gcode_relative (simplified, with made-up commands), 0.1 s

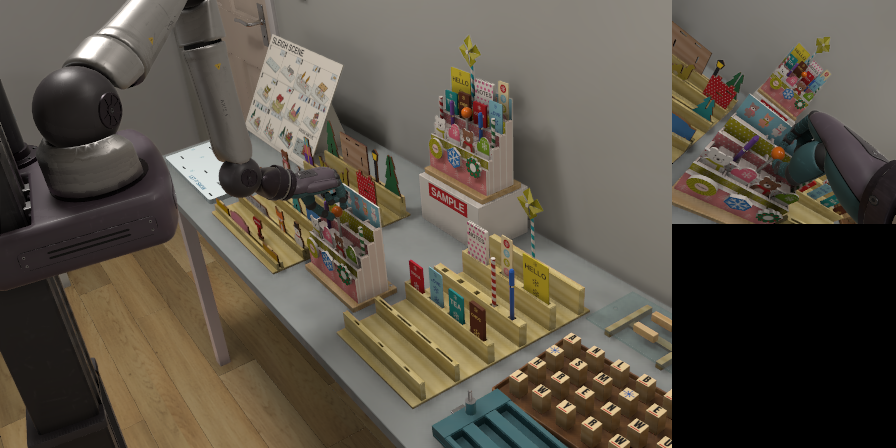R 471 211 174, 39 2 -92, 91 16 39, 8, tips 15 30 124, 16 62 126, 7 44 66, -10 41 59, -21 41 53. Base. Camera 81 -1037 917, 25 82 -51, 92 -36 -13

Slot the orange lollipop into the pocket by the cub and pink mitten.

G91 G1 X0.3 Y-0.2 Z-1.1 A0.2 B-0.4 C0.0 S0.0
